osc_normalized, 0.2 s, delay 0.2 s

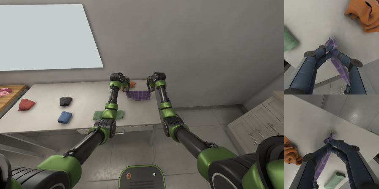R 745 -108 933, 8 5 -100, -87 -48 -9, 0, tips 0 -7 146, 12 5 147, -12 3 148. L 749 102 933, 7 -5 -100, 85 -51 9, 0, tips 0 10 147, 12 -5 148, -12 -4 148. Base. Head -3 49. Camera 114 -4 1600, 66 -3 -75, -5 -100 0

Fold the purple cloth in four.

[0.019, -0.005, 0.031, 0.006, 0.000, 0.000, 1.00, 0.000, 0.000, 0.000, 0.000, 0.000, 0.000, 0.000, 0.000, 0.000, 0.021, 0.001, 0.029, -0.005, -0.007, 0.000, 1.00, 0.000, 0.000, 0.000, 0.000, 0.000, 0.000, 0.000, 0.000, 0.000, 0.000, 0.000, 0.000, 0.000, 0.000]
